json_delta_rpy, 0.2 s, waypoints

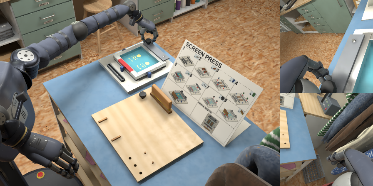R 361 -201 1199, 0 0 -100, 100 0 0, 96, tips 15 -12 123, 21 106 124, 4 106 125, -13 107 122, -28 104 102. L 505 759 946, 0 -1 -100, -99 -13 0, 28, tips 17 -25 124, 23 -68 125, 6 -69 125, -10 -42 57, -22 -41 51. Base. Camera 659 -585 1933, -10 68 -72, 99 15 0

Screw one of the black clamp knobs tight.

{"right": {"position": {"x": 0.7, "y": 0.3, "z": -0.1}, "thumb": {"thumb_x": 0.0, "thumb_y": 0.1, "thumb_z": 0.0}}, "left": {"position": {"x": 1.0, "y": 1.3, "z": 0.7}, "rotation": {"roll": 0.2, "pitch": 0.0, "yaw": 1.8}, "grip": 0.15, "thumb": {"thumb_x": -0.5, "thumb_y": -4.0, "thumb_z": -1.0}, "index": {"index_x": 0.0, "index_y": 1.5, "index_z": -0.5}, "middle": {"middle_x": 0.0, "middle_y": 2.0, "middle_z": -0.5}, "ring": {"ring_x": 0.2, "ring_y": 0.1, "ring_z": 0.2}, "little": {"little_x": 0.4, "little_y": 0.0, "little_z": -0.2}}, "base": {"forward": 0.0, "left": 0.1, "turn_left": 0.0}}
